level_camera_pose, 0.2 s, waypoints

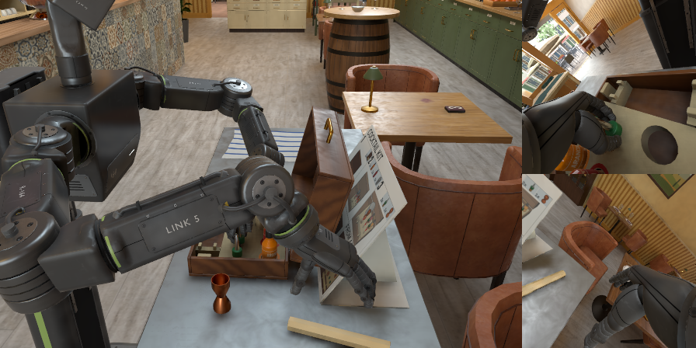R 96 438 493, 0 100 0, 100 0 -8, 81, tips 13 -10 103, 18 89 104, 3 90 105, -11 90 102, -24 88 86. L -60 639 919, -2 100 -3, 58 3 81, 23, tips 12 -22 104, 20 -57 105, 5 -58 105, -9 -36 47, -18 -35 43. Base. Camera 694, 0 45 89, 100 1 0
R524610373500600500600500492081t500500500i500500500m500500500r500500500l500500500 L485660480498600497558503581023t500500500i500500500m500500500r500500500l500500500 B500500500

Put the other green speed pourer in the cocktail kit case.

L485654480498600497558503581035t500509500i500491500m500492500r500502502l501501501
